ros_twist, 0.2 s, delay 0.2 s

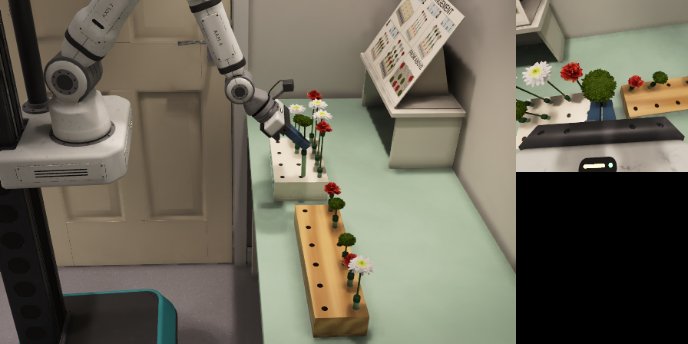R 619 -113 992, 72 -9 -68, -12 -99 1, 3. Base. Camera 346 -1439 1750, 10 84 -53, 99 -11 2

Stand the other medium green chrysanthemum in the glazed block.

twist: {linear: {x: 0.012, y: 0.181, z: -0.037}, angular: {x: -0.01, y: -0.01, z: 0.08}}
gripper: {position: 0.000}
cmd_vel: {linear: {x: 0.000, y: 0.000}, angular: {z: 0.00}}
